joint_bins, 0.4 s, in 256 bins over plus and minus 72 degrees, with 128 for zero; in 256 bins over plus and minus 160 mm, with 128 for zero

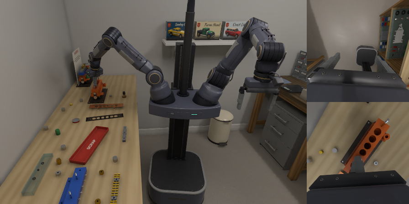R joints 83 27 -44 87 35 43 -5, -146 -680 139, -17 -20 -97, -76 65 0, 0. L joints -7 23 0 78 -20 83 10, 495 237 321, 0 0 -100, 0 -100 0, 110. Torso joints 574. Base. Camera 1193 -133 697, -88 -6 -47, -7 100 1

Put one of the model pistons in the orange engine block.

130 132 131 129 132 124 126 9 128 128 128 128 128 128 128 255 128 128 128 128
